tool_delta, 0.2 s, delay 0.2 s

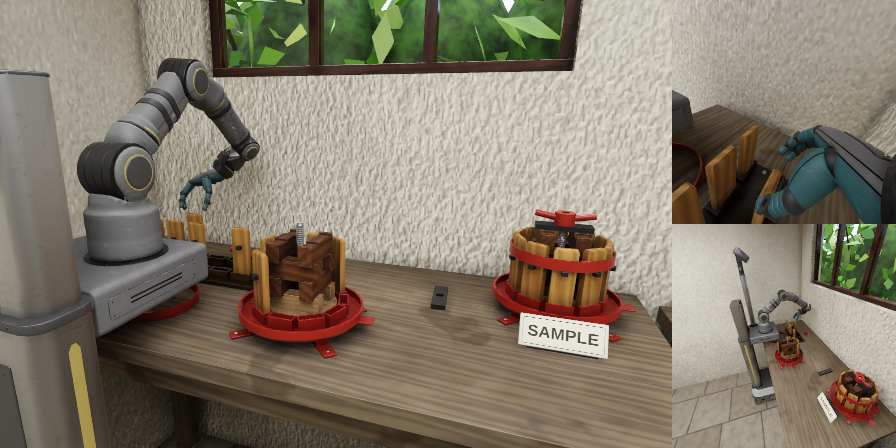R -388 270 1210, -17 86 -47, -94 0 34, 56, tips 13 5 104, 20 73 105, 5 74 105. Base. Camera 444, 0 26 97, 100 0 0

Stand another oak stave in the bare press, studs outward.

R486499528500499501487t500507500i500493500m500493500 B500500500
